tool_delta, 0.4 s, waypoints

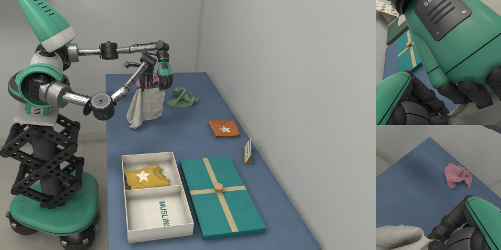R -188 774 1613, -1 100 0, -23 0 97, 0, tips 15 39 123, 21 49 125, 5 50 126, -12 48 122, -28 49 109. L -89 775 1635, -1 100 -1, -23 0 97, 0, tips 15 -39 124, 22 -50 125, 4 -47 126, -13 -47 122, -28 -49 109. Base. Camera 990, 4 52 85, 100 -7 0

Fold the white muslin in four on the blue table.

R500500484507499501500t506538478i498477488m499487492r500500500l500501500 L499501483500500500500t506459476i497525487m501512492r500500500l500500500 B500500500
